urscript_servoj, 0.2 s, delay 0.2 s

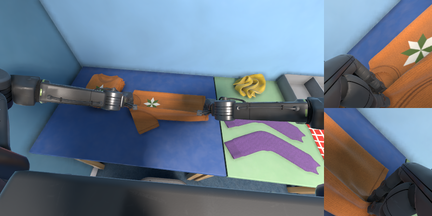R joints 80 49 -118 116 24 -59 97, 480 -183 840, 0 1 -100, 100 -3 0, 0, tips 12 31 104, 18 41 105, 3 41 105, -10 38 102, -23 40 92. L joints 85 50 -124 113 25 -52 96, 491 195 840, 0 0 -100, -100 3 0, 0, tips 13 -30 105, 18 -42 106, 3 -41 106, -11 -38 102, -24 -40 92. Torso joints 755. Base. Head 4 57. Camera 123 6 1411, 54 4 -84, 8 -100 0
servoj([1.4035, 0.8637, -2.0606, 2.0168, 0.4245, -1.0286, 1.6977]) # right
rq_move(255) # right
set_thumb([0.012, 0.031, 0.104]) # right
set_index([0.018, 0.041, 0.105]) # right
set_middle([0.003, 0.041, 0.105]) # right
set_ring([-0.010, 0.038, 0.102]) # right
set_little([-0.023, 0.040, 0.092]) # right
servoj([1.4868, 0.8668, -2.1564, 1.9776, 0.4285, -0.9133, 1.6710]) # left
rq_move(255) # left
set_thumb([0.013, -0.030, 0.105]) # left
set_index([0.018, -0.042, 0.106]) # left
set_middle([0.003, -0.041, 0.106]) # left
set_ring([-0.011, -0.038, 0.102]) # left
set_little([-0.024, -0.040, 0.092]) # left
set_torso([0.755])
set_base([0.000, 0.000, 0.0000])
set_head([0.0782, 1.0000])

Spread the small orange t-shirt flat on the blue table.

servoj([1.4711, 0.8566, -2.0418, 1.9807, 0.5300, -1.0056, 1.6230]) # right
set_thumb([0.018, 0.070, 0.080]) # right
set_index([0.015, 0.019, 0.093]) # right
set_middle([0.004, 0.031, 0.099]) # right
set_little([-0.023, 0.041, 0.092]) # right
servoj([1.5738, 0.8439, -2.1699, 1.9392, 0.5397, -0.8797, 1.6116]) # left
set_thumb([0.019, -0.072, 0.080]) # left
set_index([0.015, -0.019, 0.093]) # left
set_middle([0.004, -0.030, 0.099]) # left
set_little([-0.023, -0.041, 0.092]) # left
set_base([0.000, 0.000, -0.0003])
